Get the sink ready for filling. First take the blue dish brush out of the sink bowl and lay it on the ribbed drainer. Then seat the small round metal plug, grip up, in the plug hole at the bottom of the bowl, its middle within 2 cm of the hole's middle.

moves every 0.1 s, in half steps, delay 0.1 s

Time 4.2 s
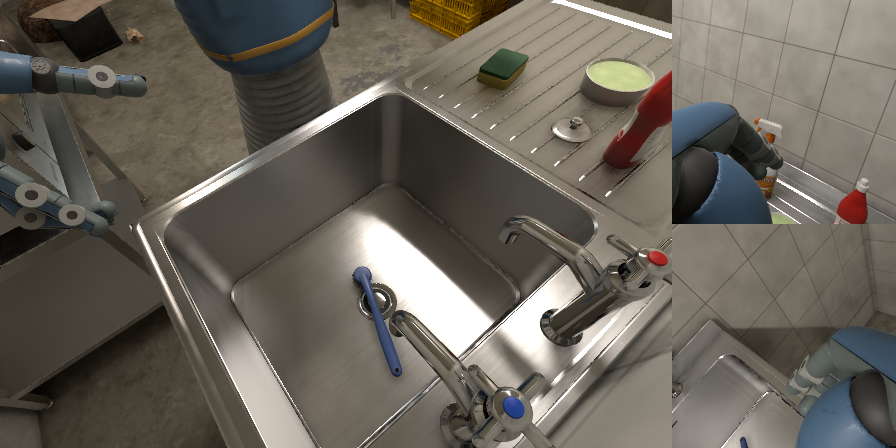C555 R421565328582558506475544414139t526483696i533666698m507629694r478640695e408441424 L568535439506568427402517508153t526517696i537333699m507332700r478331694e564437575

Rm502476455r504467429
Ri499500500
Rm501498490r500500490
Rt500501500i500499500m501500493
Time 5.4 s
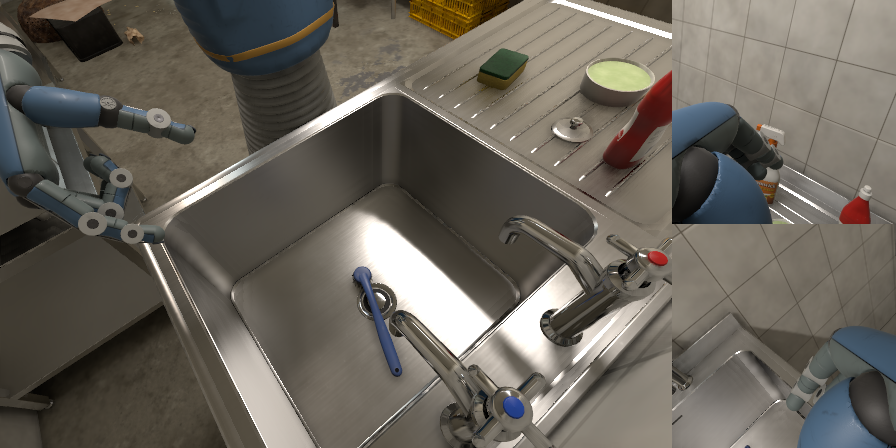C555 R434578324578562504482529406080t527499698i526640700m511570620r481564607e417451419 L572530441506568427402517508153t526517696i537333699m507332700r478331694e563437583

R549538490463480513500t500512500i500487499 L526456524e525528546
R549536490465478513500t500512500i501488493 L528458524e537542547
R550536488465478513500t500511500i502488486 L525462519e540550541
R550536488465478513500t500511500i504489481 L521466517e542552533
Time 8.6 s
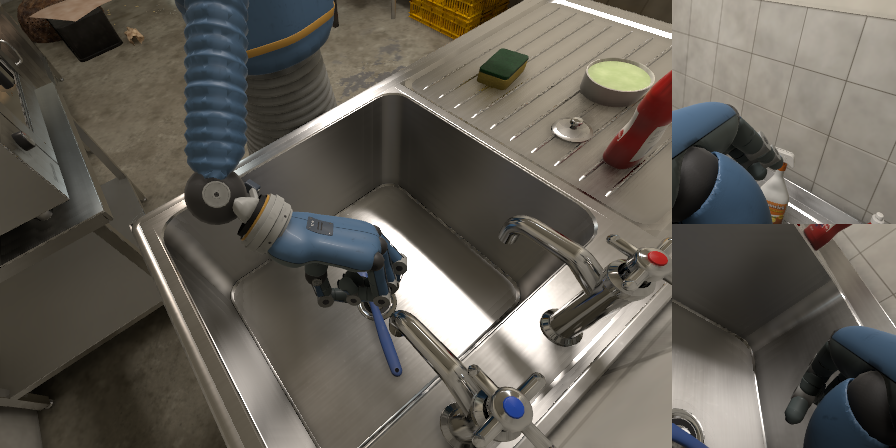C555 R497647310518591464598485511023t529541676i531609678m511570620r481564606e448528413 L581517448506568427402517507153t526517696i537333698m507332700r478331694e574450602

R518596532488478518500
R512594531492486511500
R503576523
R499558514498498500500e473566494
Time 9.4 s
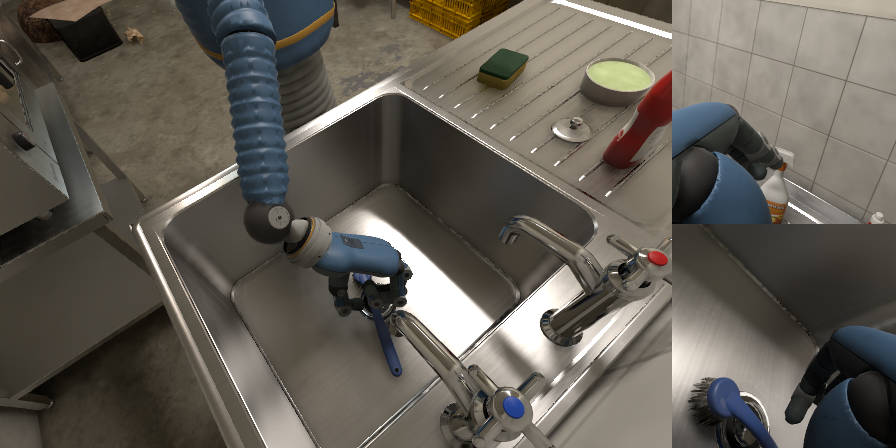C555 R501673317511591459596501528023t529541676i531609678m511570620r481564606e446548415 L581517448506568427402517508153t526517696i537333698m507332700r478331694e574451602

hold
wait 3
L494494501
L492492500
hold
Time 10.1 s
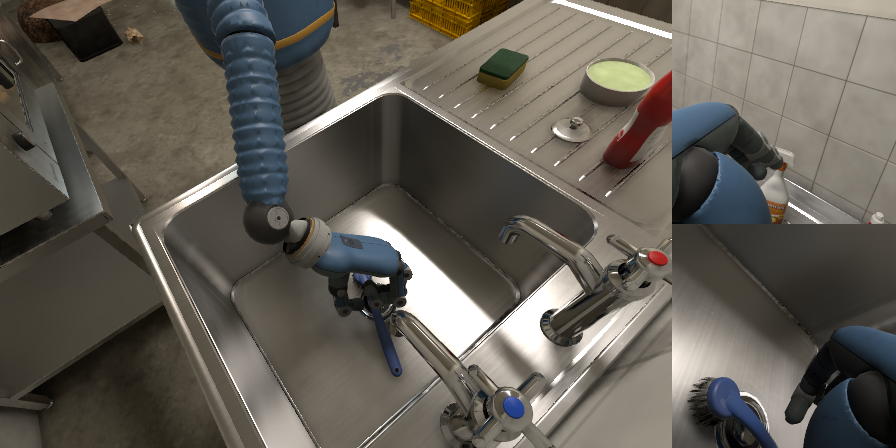C555 R501673317512591459596500528023t529541676i531609678m511570620r481564606e446547415 L581517448506568427402517508153t526517696i537333698m507332700r478331694e574450602

hold
hold
R501506496t500503500i500499500
R506518491t500504500i500498500m500500499
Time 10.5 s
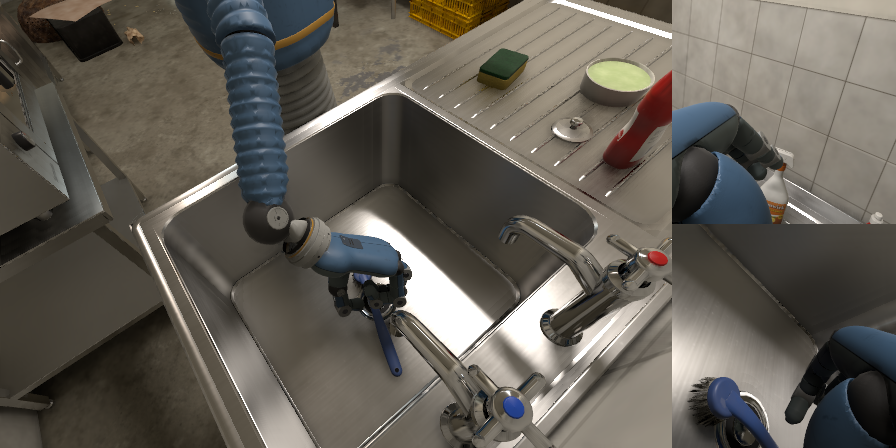C555 R501673316512591459596500528023t529541676i531609678m511570620r481564606e446547415 L580517448506568427402517507153t526517696i537333698m507332700r478331694e573450602

R506528489t501508498i501494498m500500496r500500497
R504532489t500502500i500498500m500500499r501500500
R500526488t501505499i501495499m500500497r500501497
R500522492t500499500i500499500m500500502r500500501
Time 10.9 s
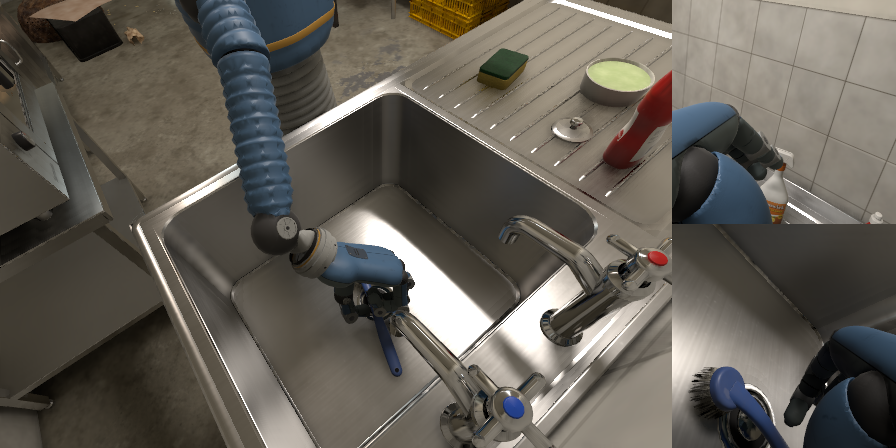C555 R503678314511591460596501528015t530546675i531605678m511570618r482564605e440554412 L580517448506568427402517508153t526517696i537333698m507332700r478331694e573450602

R499514496t500497501i500501501r500500502
R498508500
Rr500500501
hold
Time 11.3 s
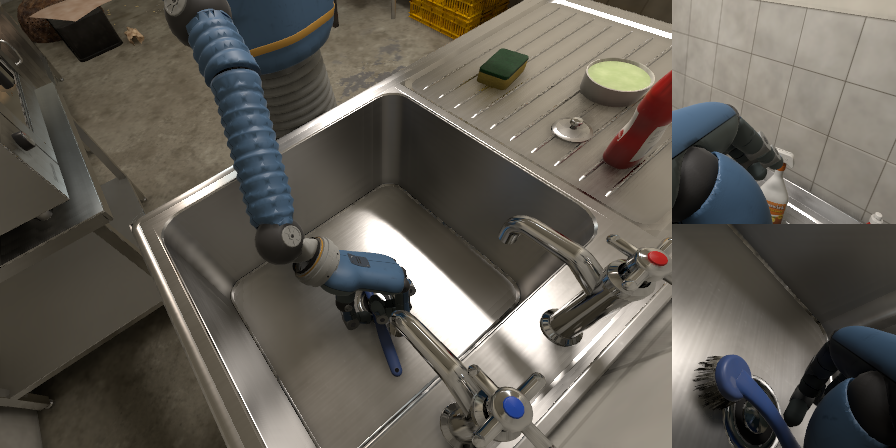C555 R504682312511591460596501528017t530544676i531605678m511570619r482565607e432562410 L580517448506568427402517508153t526517696i537333698m507332700r478331694e573450602

R496494507500500498500
Rt500506500i500496500
Ri501495500
Ri501495500
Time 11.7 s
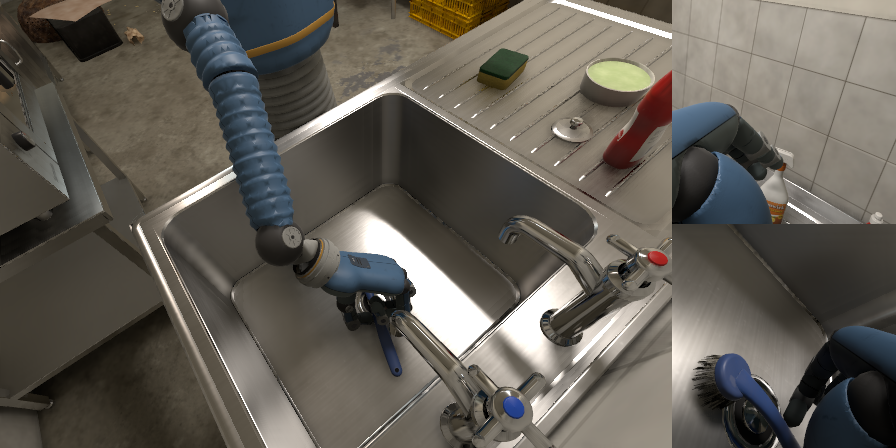C555 R504682312511591460596500528013t530547676i531603679m511570619r482565607e430563409 L580517448506568427402517508153t526517696i537333698m507332700r478331694e573450602

R492492507i501495500
Ri500495500
Rt500502500i500495500
Rt499503500i500495500
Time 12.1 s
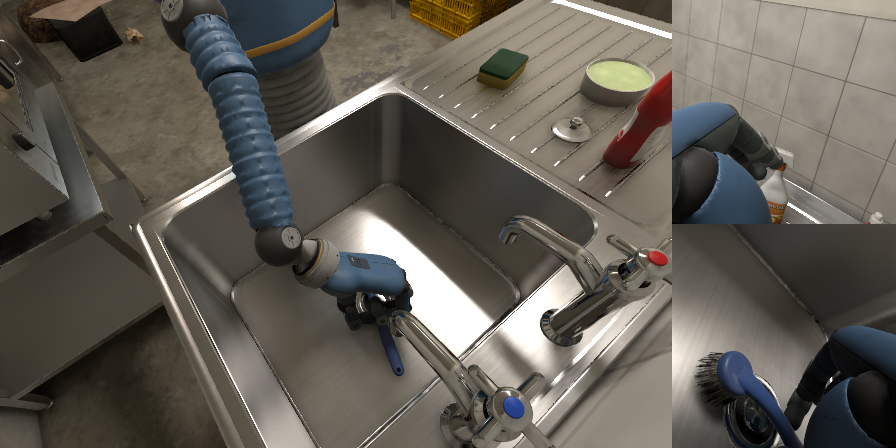C555 R504682312512591460596500528007t530550676i532597679m511570619r482565607e430563409 L580517448506568427402517508153t526517696i537333698m507332700r478331694e573450602

Rt500504500i501495500
Rt500500499i500499500
Rt501504498i501496498m500500498r500500498
Rt501510496i501491495m500499495r500500495
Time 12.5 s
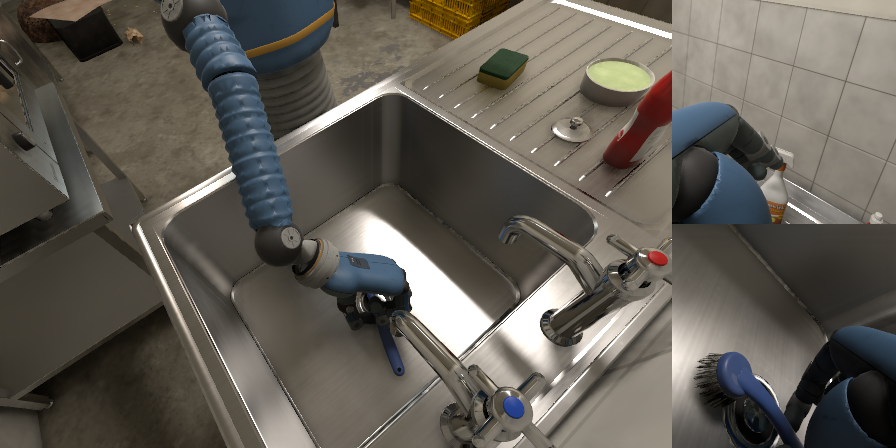C555 R504682312512591460596500528004t529552676i533594679m511570619r482565606e430563409 L580517448506568427402517508153t526517696i537333698m507332700r478331694e573450602

Rt502514495i503486493m500499495
Rm500500495r500500495
Rt502514495i503486494m500500495r500500495
Rm500500495r500500495
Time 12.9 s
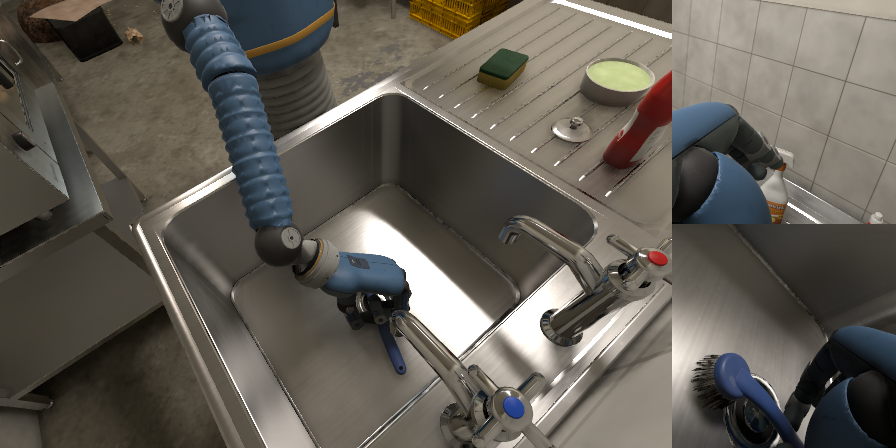C555 R504682312512591460596500528001t530554675i534592678m511570613r482565600e430563409 L580517448506568427402517508153t526517696i537333698m507332700r478331694e573450602

Ri501487494m500500495r500501496
Rm500500495r500501496
Rm500500495r500501496
hold
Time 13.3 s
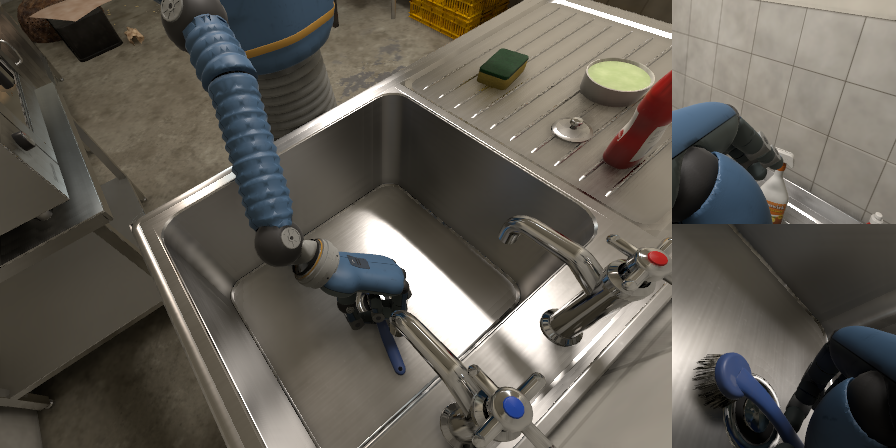C555 R504682312512591460596500528001t530554676i533592678m511570606r482566594e430563409 L580517448506568427402517508153t526517696i537333698m507332700r478331694e573450602

Rm500501497r500502497
R498482512
R503466517m500502498r499502498
R513442527
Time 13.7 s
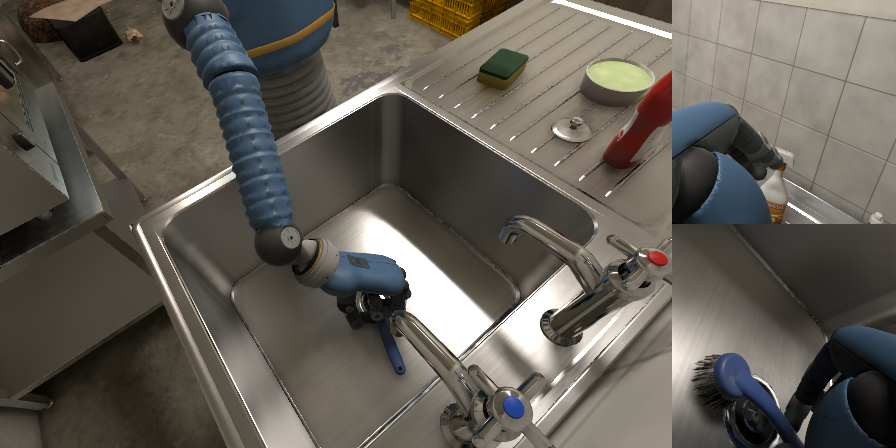C555 R504682312512591460596500528001t530554676i533592678m511571602r482568591e431563409 L580517448506568427402517507153t526517696i537333698m507332700r478331694e573450602

R524422540500498502500 L497496504
R534406552502494502500e581418543
R543396560501492504500e578424547
R544394562503488505500e565428550
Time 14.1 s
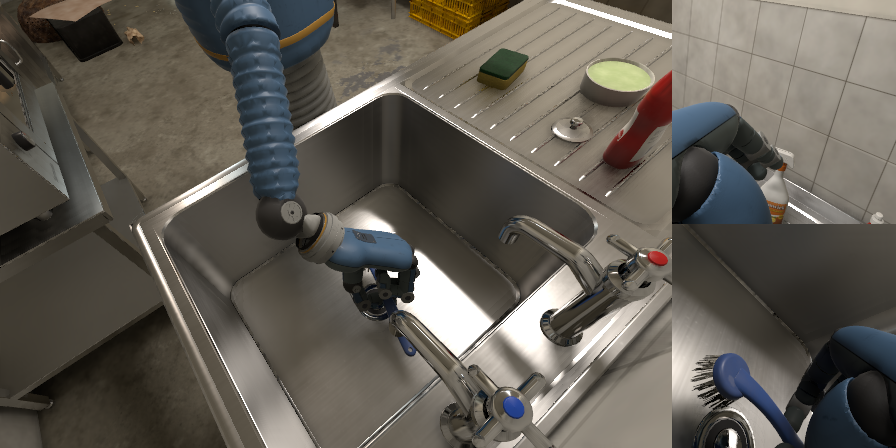C555 R509668319514590459595499530002t530554676i533592678m511572601r481569590e447546416 L581517448506568427402517507153t526517696i537333698m507332700r478331694e573450602

R549392561503486505500e554434544
R547394561504486503500e542428535
R547394561504486503500e527410526
R547392561504486503500e512396511 Le505502487
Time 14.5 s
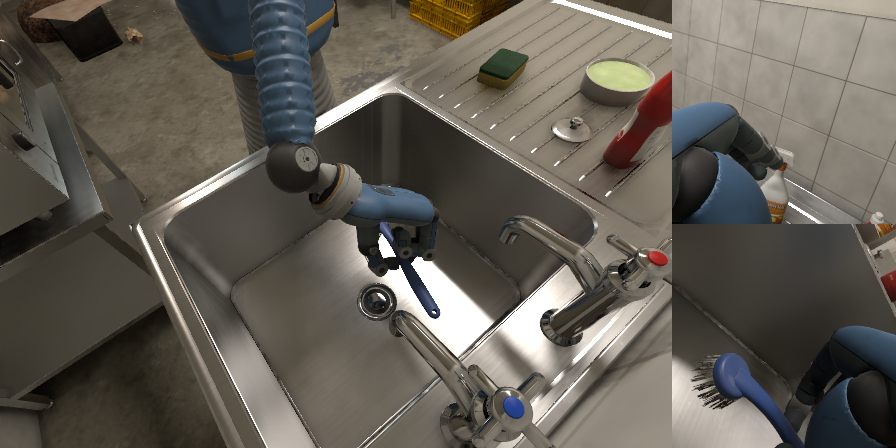C555 R518650330517590460593499537002t530554676i533592678m511572601r481569590e460530426 L581517448506568427402517507153t526517696i537333698m507332700r478331694e573450602

R547390561504486503500e501390504
R547390561504486503500e492394498
R547390561504486501500e483398494
R549390561504486501500e477404493
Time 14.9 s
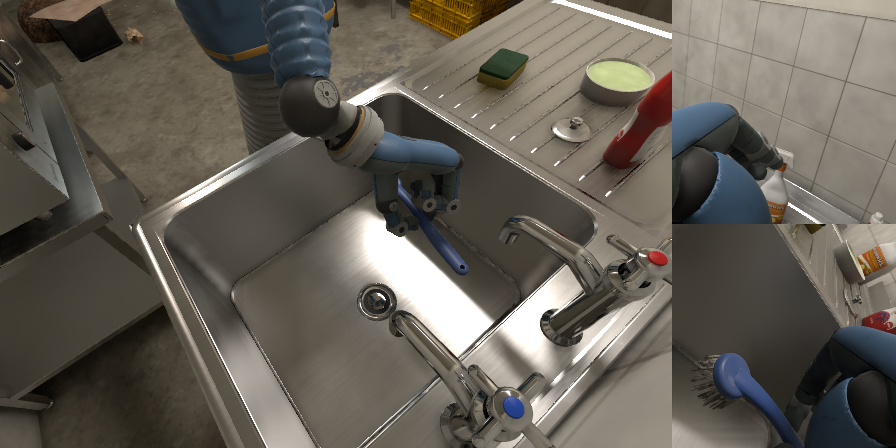C555 R527631341519590461589501545002t530554676i533592678m511572601r481569590e463508430 L581517448506568427402517508153t526517696i537333698m507332700r478331694e573450601

R551392562504488501500e473408494
R556396565e472414498
R561402568e471424500
R567416573504498499500e475440501
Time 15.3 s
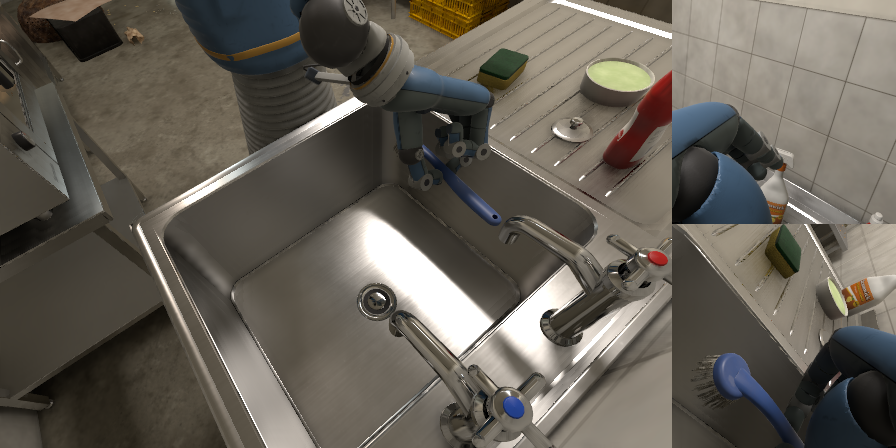C555 R537613352520590462587502550002t530554676i533592678m511572601r481569590e459487433 L581517448506568427402517508153t526517696i537333698m507332700r478331694e573450602

R574434579e482460500
R581458584e487482493
R584484587e494504489
R584506587e501524484
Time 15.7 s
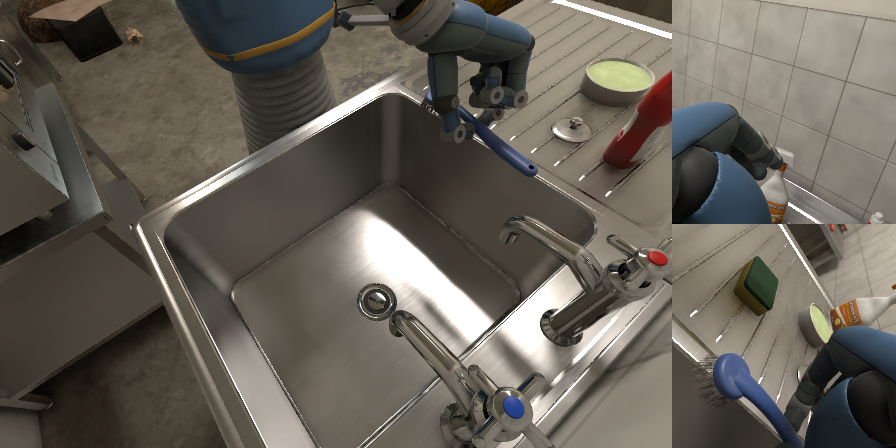C555 R552603366520591462586502550002t530554676i533592678m511572601r481569590e455475435 L581517448506568427402517508153t526517696i537333698m507332700r478331694e573450601

R581522584e506540481
R570532576e509552477
R553534560e511554478
R536530542e510552480
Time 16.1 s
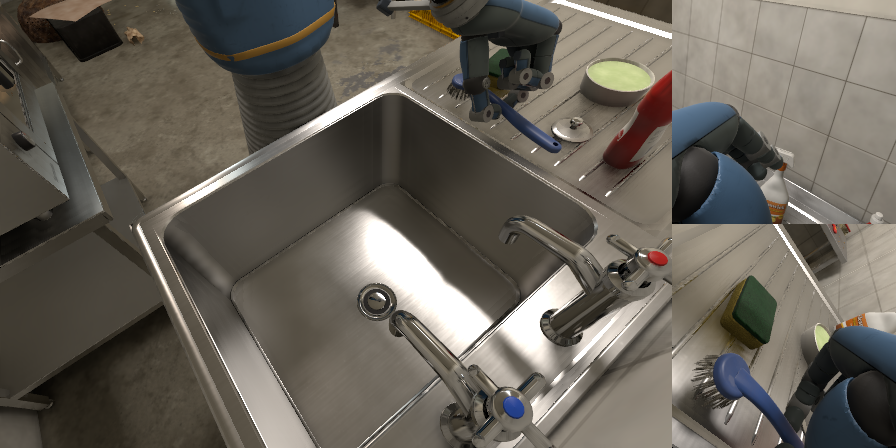C555 R567608381519591463587502550002t530554676i533592678m511572601r481569590e456477434 L581517448506568427402517507153t526517696i537333698m507332700r478331694e573450601

R519526524
R507522514
hold
hold
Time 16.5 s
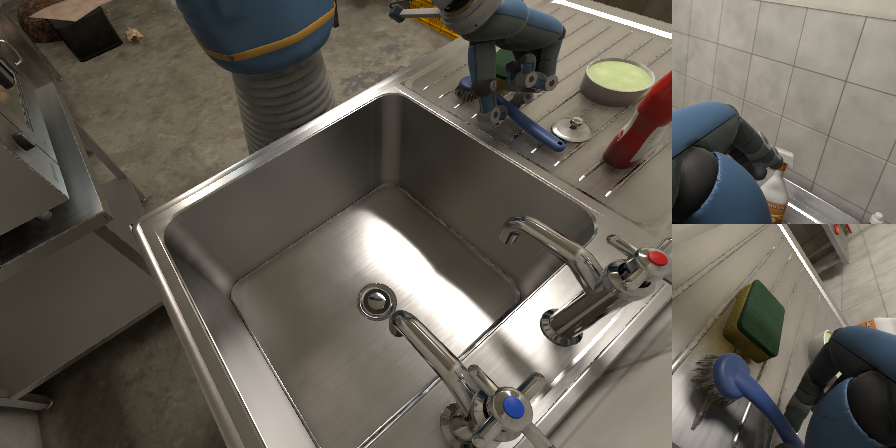C555 R571613385520591463586501550002t530554676i533592678m511572601r481569590e457482432 L581517448506568427402517507153t526517696i537333698m507332700r478331694e573450601

hold
hold
hold
hold
hold
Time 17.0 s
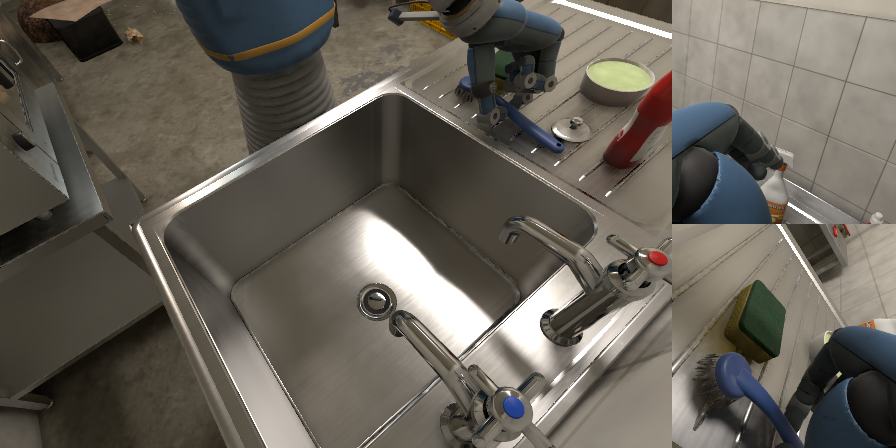C555 R571613385521591463586500551002t530554676i533592678m511572601r481569590e456483431 L581517448506568427402517508153t526517696i537333698m507332700r478331694e573450601

R493494503
R491494502
hold
hold
hold
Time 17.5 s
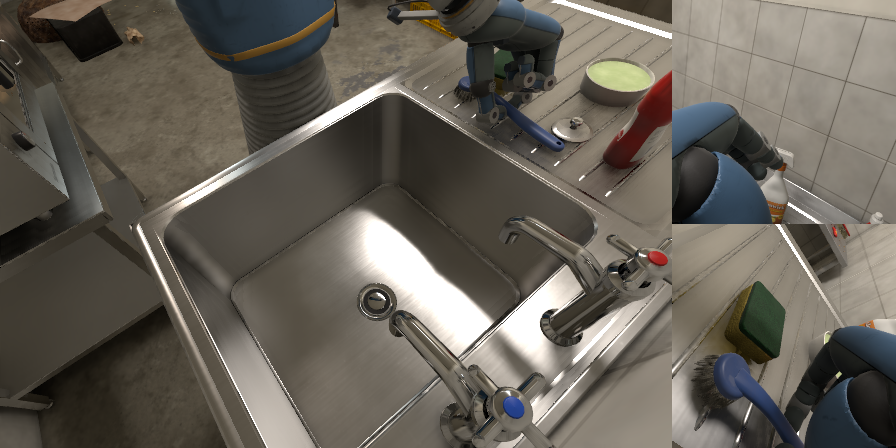C555 R571612385521591463586500551002t530554676i533592678m511572601r481569590e456482431 L581517448506568427402517508153t526517696i537333698m507332700r478331694e573450601

Rt502510496i502491496
Rt501503499i501497499
Rt500499500i500501500
Rt500498500i500502500
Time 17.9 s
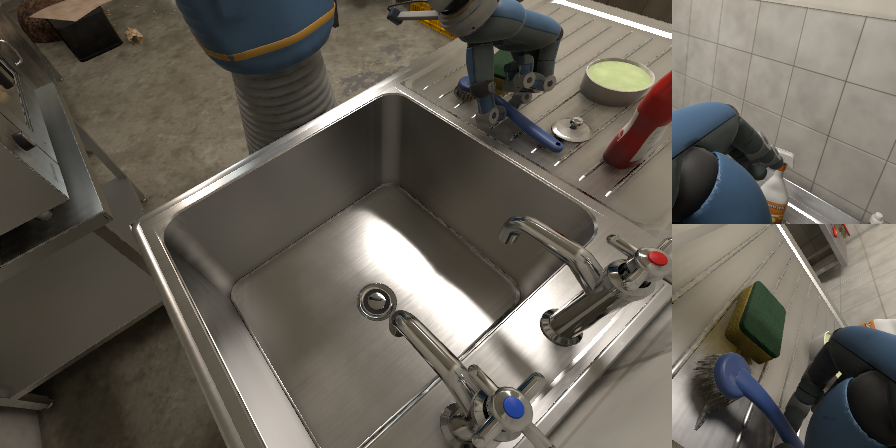C555 R571613385521591463586500551003t530553676i533592678m511572601r481569590e456482431 L581517448506568427402517508153t526517696i537333698m507332700r478331694e573450601

Rt500497500i499503500
Rt500496500i499505499m500500501r500500501
Rt500493500i498510500m500499508r500498507
Rt500496500i499508500m500497512r501496510
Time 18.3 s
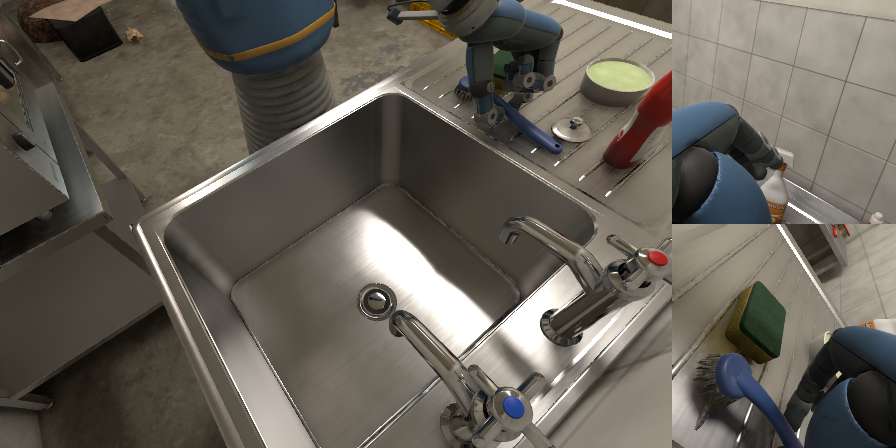C555 R571613385521591463586500551008t530550676i532596678m511572601r481569590e456482431 L581517448506568427402517508153t526517696i537333698m507332700r478331694e573450601

Rm500498512r501496511
Rm500500509r500499508
Rt500501500m500501506r500500506
hold
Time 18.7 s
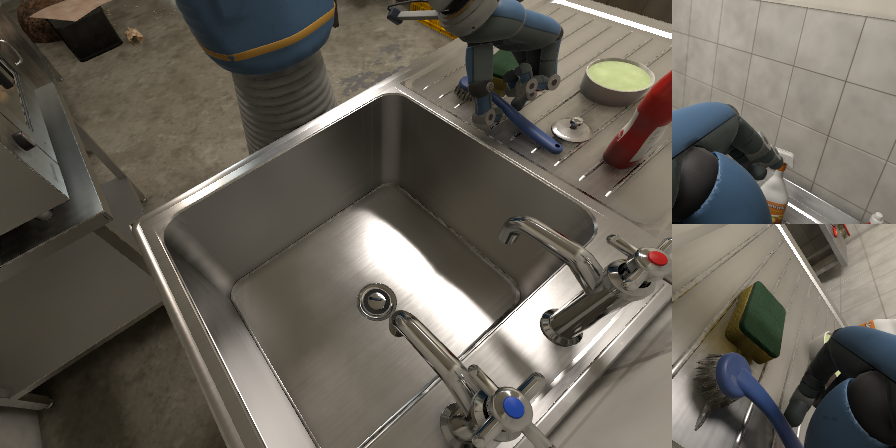C555 R571613385521591463586500551015t529546676i531604678m511569616r482564603e456482431 L581517448506568427402517508153t526517696i537333698m507332700r478331694e573450601

R496492501t500497500i500503500
R496478499502504498500
R498460500505508495500
R498454498508516491500
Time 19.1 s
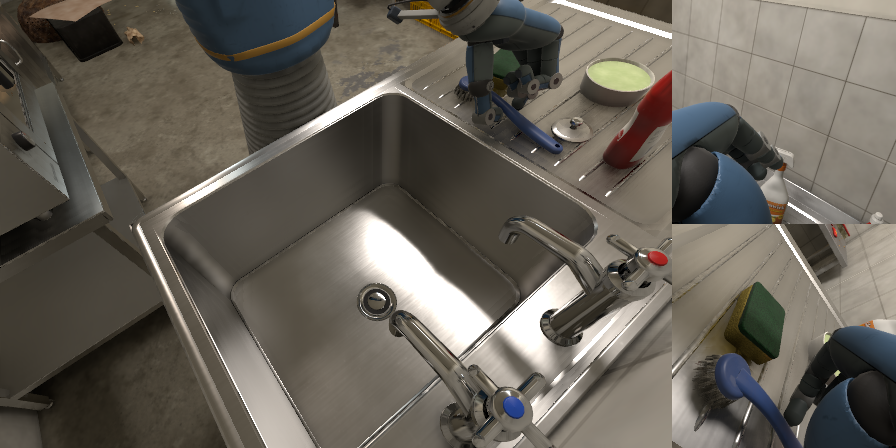C555 R571612385521591464586500550018t529544676i531606678m511570619r482564606e456482431 L581517448506568427402517508153t526517696i537333698m507332700r478331694e573450601

R499458496512524490500
R499468494514528491500
R501476496516528491500
R501480496516528491500e495504493
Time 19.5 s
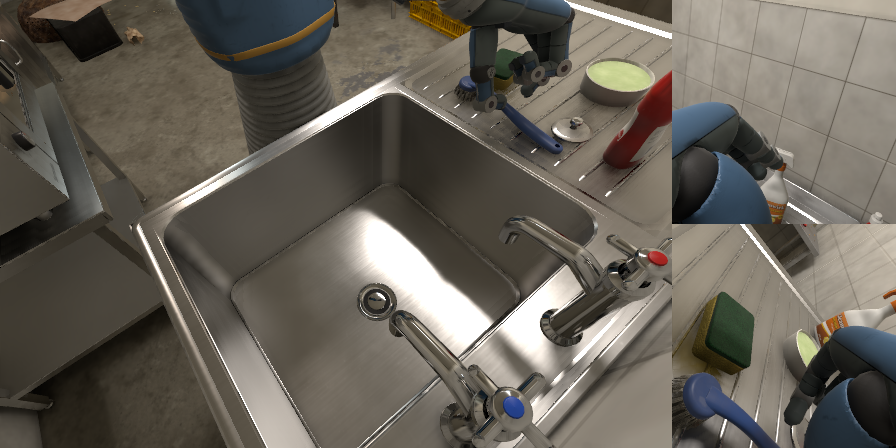C555 R572604385521592467592493538019t529543676i531607678m511570619r482564606e452477429 L580517448506568427402517508153t526517696i537333698m507332700r478331694e573450601

R501480496516528491500
R501478496516528493500
R501478496516528493500
R500480498515528495500
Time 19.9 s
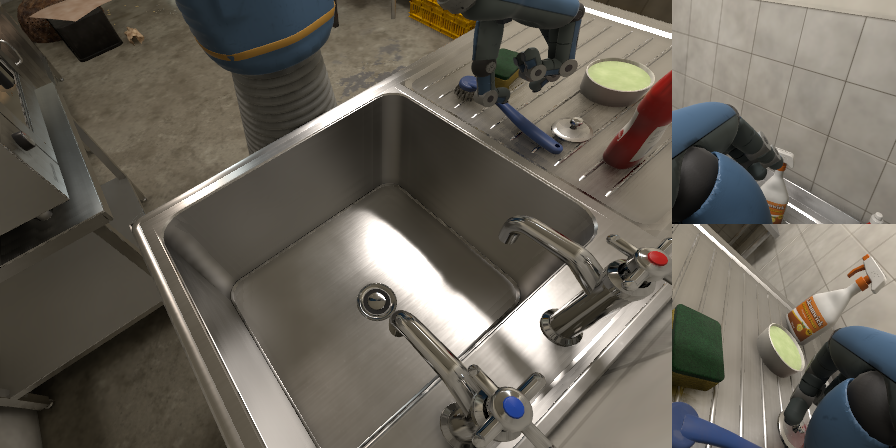C555 R573601384520594473597485519019t529543676i531607678m511570619r482564606e449475426 L581517448506568427402517508153t526517696i537333698m507332700r478331694e573450601

R501482496515528495500
R501482496515528495500
R503482496515530495500
R503482496515532495500
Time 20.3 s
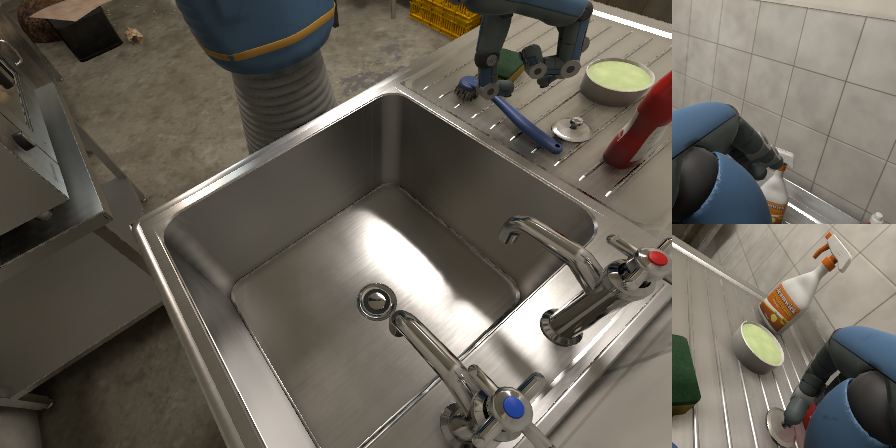C555 R574598384518596479598481499019t529543676i531607678m511570619r482564606e448474426 L581517448506568427402517508153t526517696i537333698m507332700r478331694e573450601

R503482496515532495500
R503480496515534495500
R503480496513536495500
R505480495513538495500e516508513
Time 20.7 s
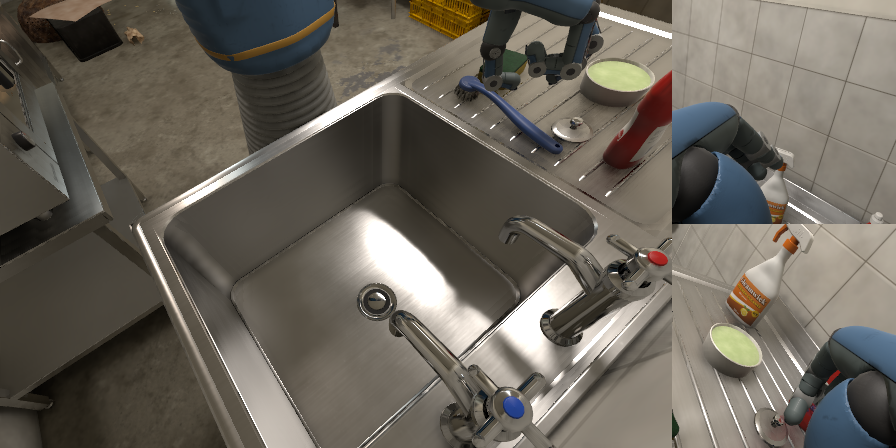C555 R575595383518597486595480477019t529543676i531607678m511570619r482564606e449472430 L581517448506568427402517507153t526517696i537333698m507332700r478331694e573450601

R505484495512538492500e501518486
R503488495510534492500e492524472
R503488496508528491500e487530463
R500490498508520493500e494528472
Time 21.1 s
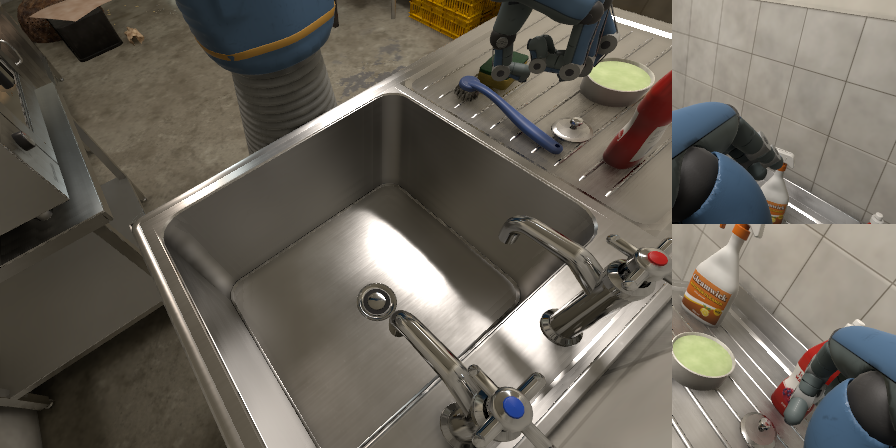C555 R578592382518598490586479453019t529543676i531607678m511570619r482564606e449471430 L581517448506568427402517507153t526517696i537333698m507332700r478331694e573450601

R498492500505514497500e498526481
R500494500503512496500e504524489
R500498500503514496500
R505502497506520493500
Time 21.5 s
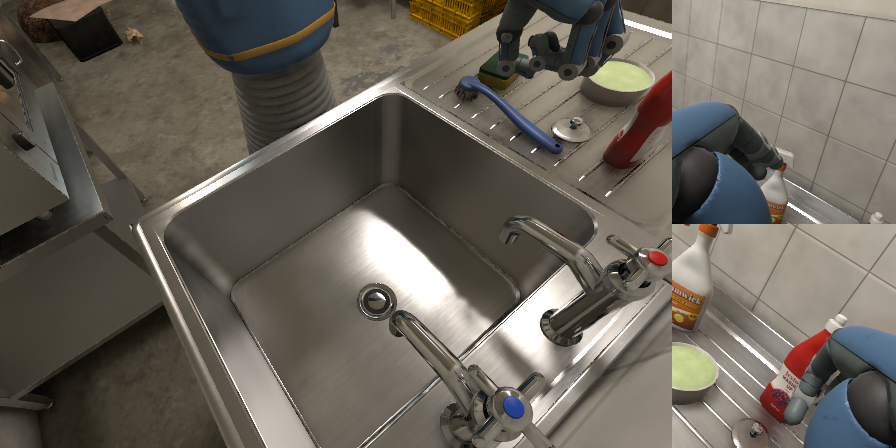C555 R579591381520598491579479443019t529543676i531607678m511570619r482564606e447473426 L580517448506568427402517508153t526517696i537333698m507332700r478331694e573450601

R509502496508528489500
R512504492511534488500
R514504493511538488500
R514506493511540488500
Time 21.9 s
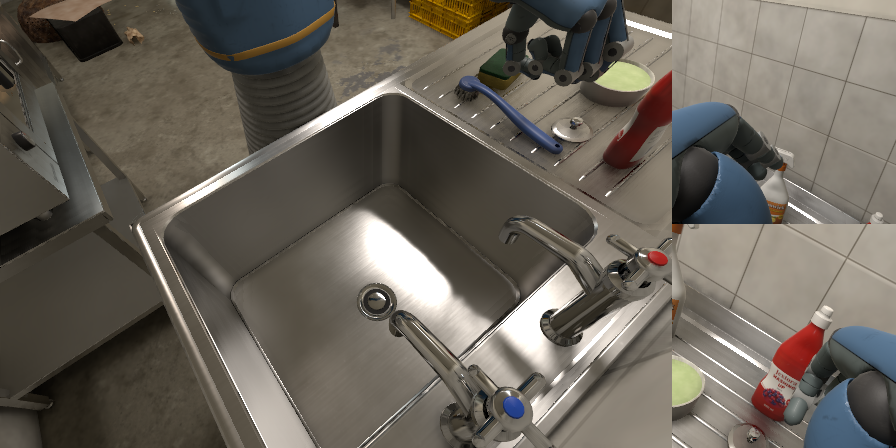C555 R581592380524597493567478429019t529543676i531607678m511570619r482564606e450476427 L581517448506568427402517507153t526517696i537333698m507332700r478331694e573450601

R513508495511540486500
R512506492511538486500
R509506494511534488500
R508506493510532490500
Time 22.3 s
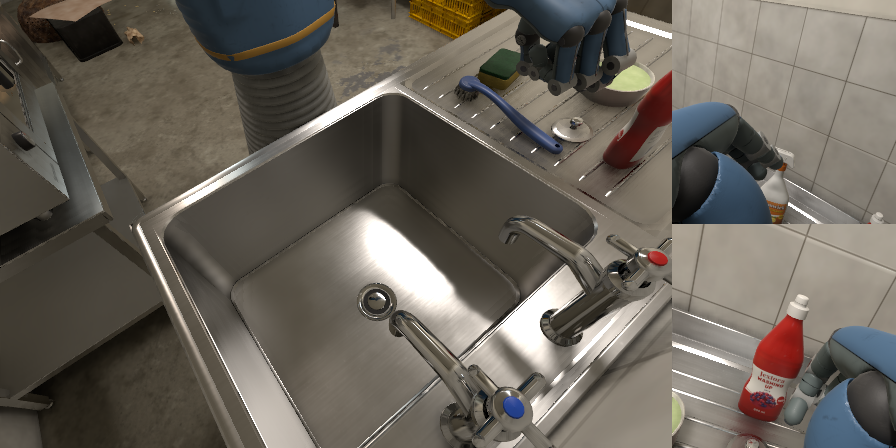C555 R585593378530595494545480413019t529543676i531607678m511570619r482564606e454480430 L581517448506568427402517507153t526517696i537333698m507332700r478331694e573450601

R509508496512530490500
R509506496512530490500
R507508495512528492500
R507508495512526492500
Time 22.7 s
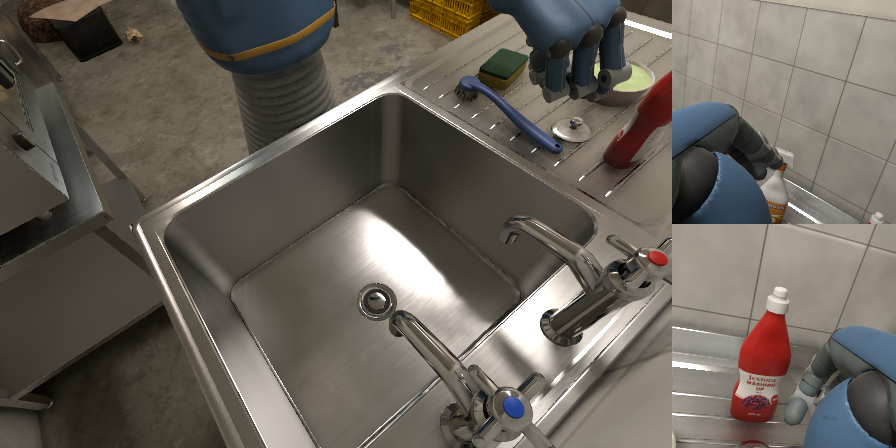C555 R588595377535594495525485404019t529543676i531607678m511570619r482564606e458485431 L581517448506568427402517507153t526517696i537333698m507332700r478331694e573450601

R507508495512526492500
R509510498511526494500
R509512496511524494500
R511518494511522494500e524584503
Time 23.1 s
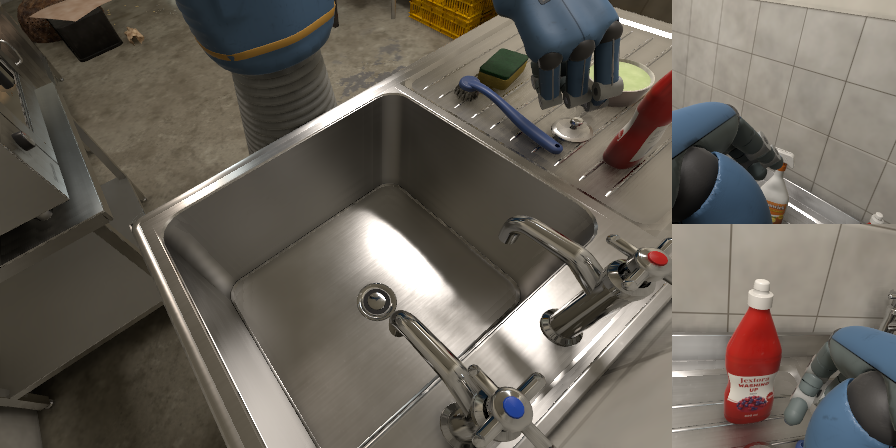C555 R590597376538592496508492401019t529543676i531607678m511570619r482564606e461492433 L581517448506568427402517507153t526517696i537333698m507332700r478331694e573450601

R512522492511520496500e523594505
R509530494507514497500
R509532498
R502522500500502498500
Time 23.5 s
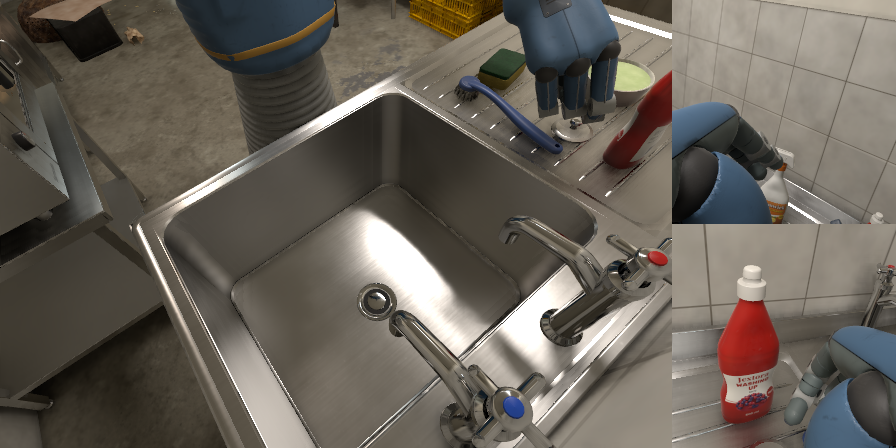C555 R593602375539592498495500400019t529543676i531607678m511570619r482564606e464504433 L581517448506568427402517507153t526517696i537333698m507332700r478331694e573450601

hold
R494494501498500498500
hold
R496496501
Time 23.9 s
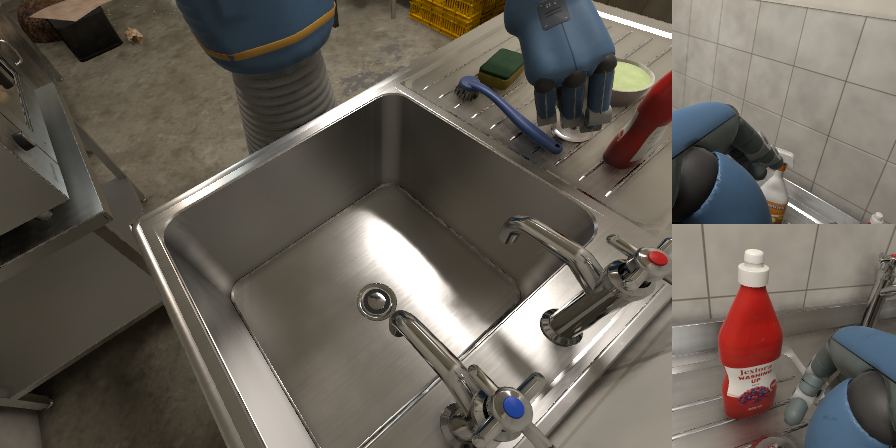C555 R594605374540592498494500400019t529543676i531607678m511570619r482564606e465507434 L581517448506568427402517508153t526517696i537333698m507332700r478331694e573450601

R496500501t500502500i500499500
R496508501i500498500
R494516501
R496524499
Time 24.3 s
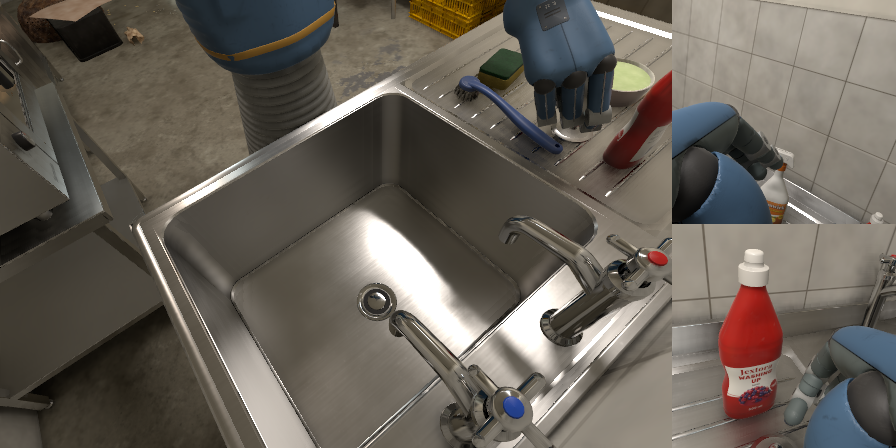C555 R594606374540592498494500400018t529544676i531606678m511570619r482564606e465507434 L581517448506568427402517508153t526517696i537333698m507332700r478331694e573450601

R500526498498500498500
R504524501
R505522503
R504512503
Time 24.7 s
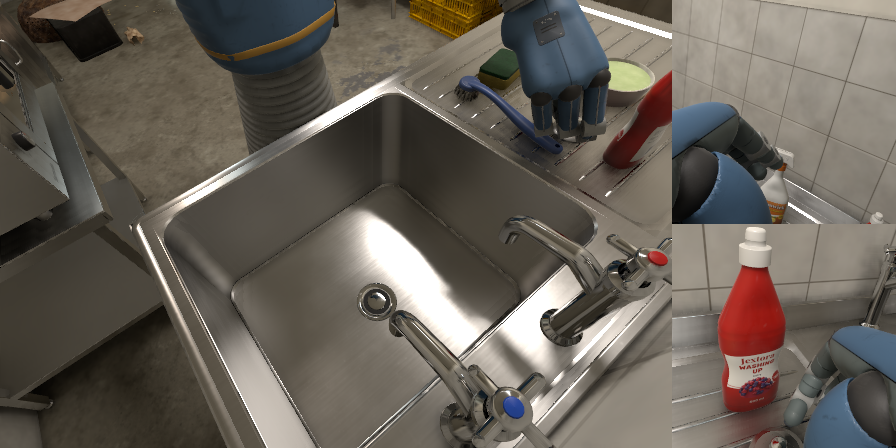C555 R595611374540591498494500400017t529545676i531605678m511570619r482564606e466512435 L581517448506568427402517507153t526517696i537333698m507332700r478331694e573450601

R499508504
R496500501
hold
hold
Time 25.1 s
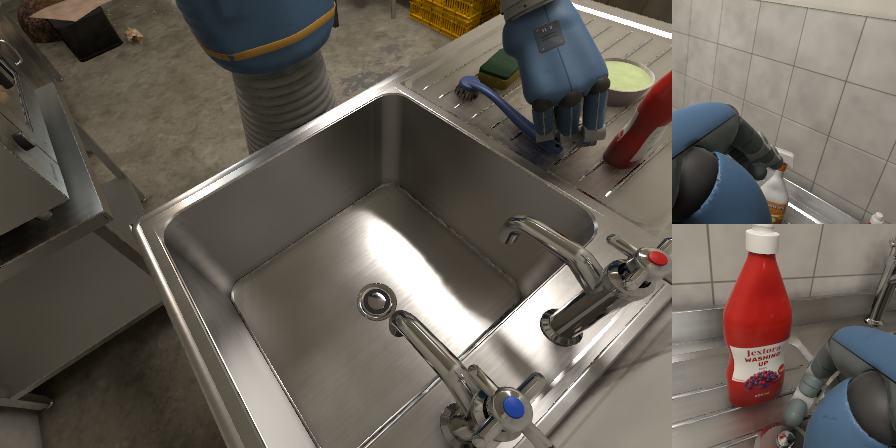C555 R596613374541591497494500400017t529545676i531605678m511570619r482564606e467516436 L581517448506568427402517507153t526517696i537333698m507332700r478331694e573450601

Rt500504500i500495500
hold
Ri501495500
Rt500502500i501495500
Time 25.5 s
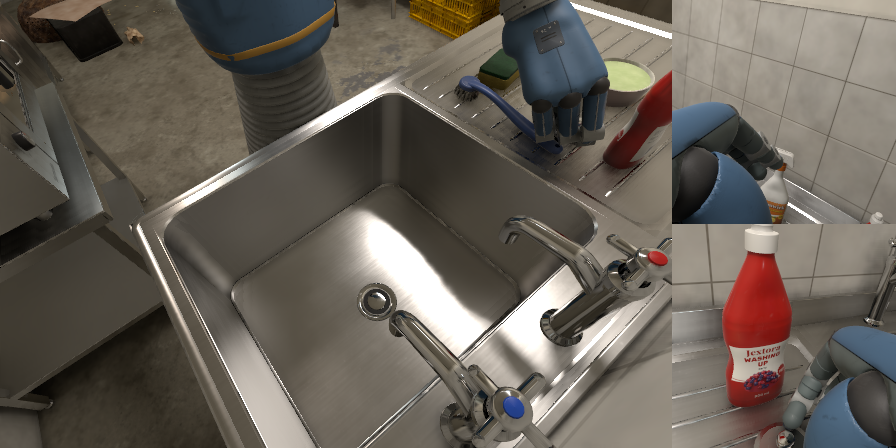C555 R596614374541591497494500400011t529548676i532601679m511570619r482564606e467516436 L581517448506568427402517508153t526517696i537333698m507332700r478331694e573450601

Rt500502500i501495500
Rt500503500i500495500
Rt500503500i500495500
Rt500504500i500495500
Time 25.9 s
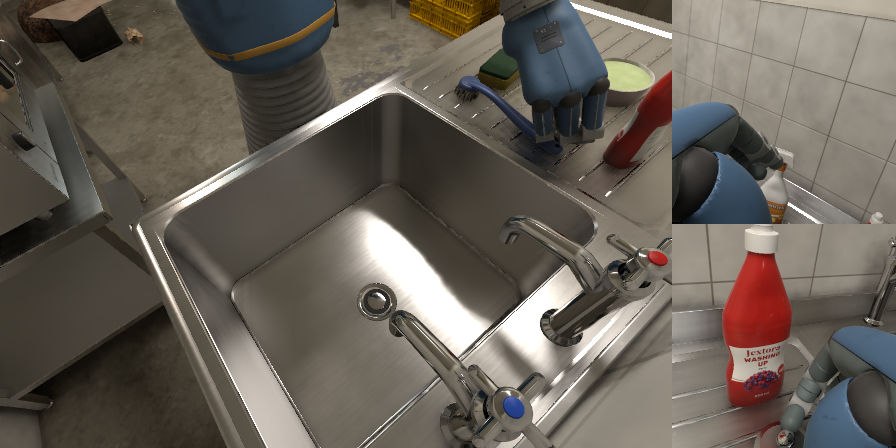C555 R596614374541591497494500400006t530551676i532595679m511570619r482564606e467516436 L581517448506568427402517508153t526517696i537333698m507332700r478331694e573450601

Rt500501499i500498499
Rt501504498i501496497m500500496r500501497
Rt501507497i501493496m500499495r500500495
Rt501508497m500499495r500500495
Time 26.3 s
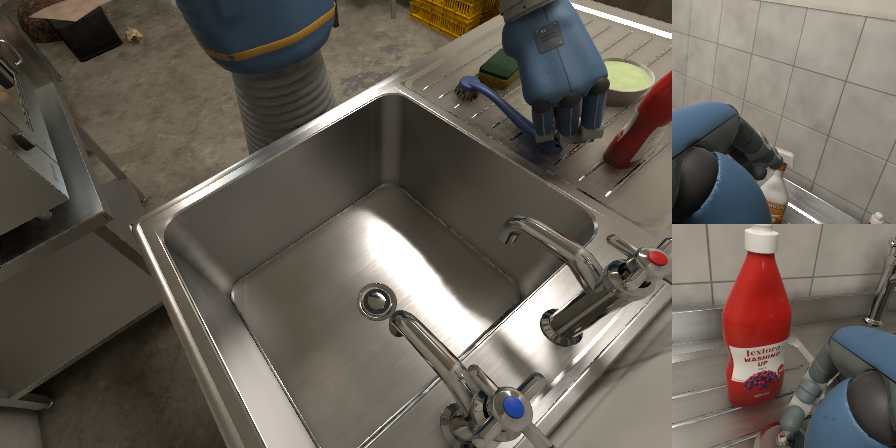C555 R596614374541591497494500400004t530552676i533593678m511570617r482565604e467516436 L581517448506568427402517508153t526517696i537333698m507332700r478331694e573450601

Rt501509497i502491497m500500495r500500495
Rm500500495r500500495
Rm500500495r500501496
Rm500500495r500501496
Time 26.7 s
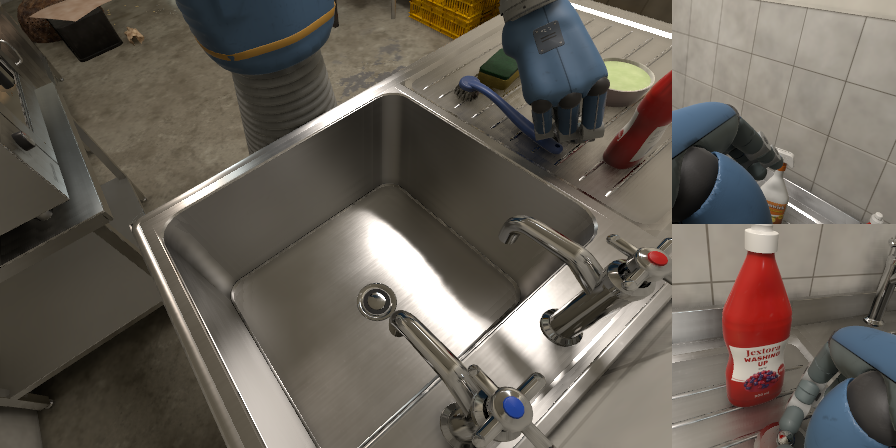C555 R596614374541591497494500400003t529552676i533593679m511570610r482565597e467516436 L581517448506568427402517508153t526517696i537333698m507332700r478331694e573450601

Rm500500495r500501496
Rm500500495r500501496
hold
Rm500502497r500502498
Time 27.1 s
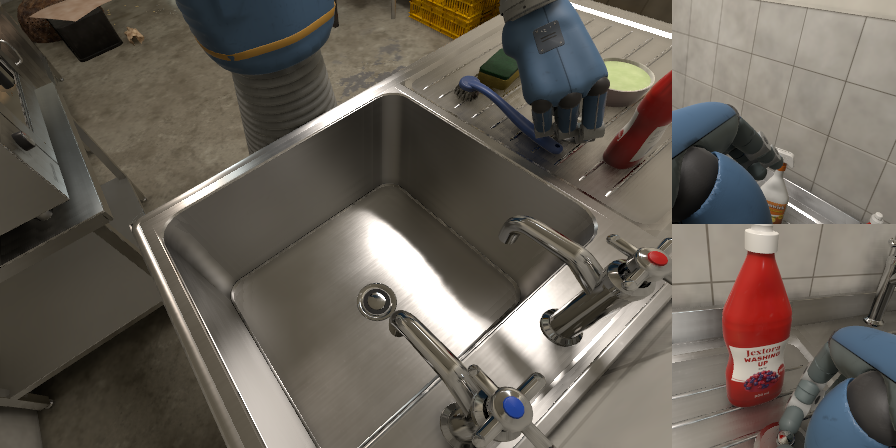C555 R596614374541591497494500400003t529553676i533593679m511570603r482567592e467516436 L581517448506568427402517508153t526517696i537333698m507332700r478331694e573450601

R493494505
hold
hold
hold
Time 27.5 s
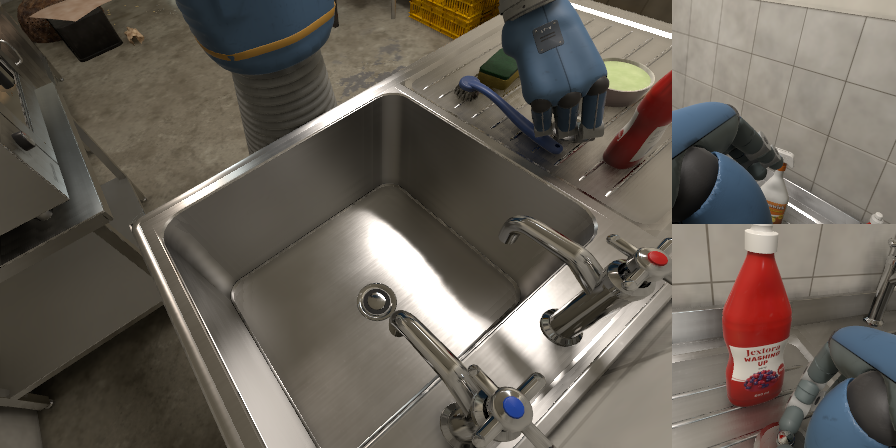C555 R596613374541591497494500400003t529553676i533593679m511572601r482568591e467516436 L581517448506568427402517508153t526517696i537333698m507332700r478331694e573450601

R488476498
R480458490
R461434473
R439428459
R418432442
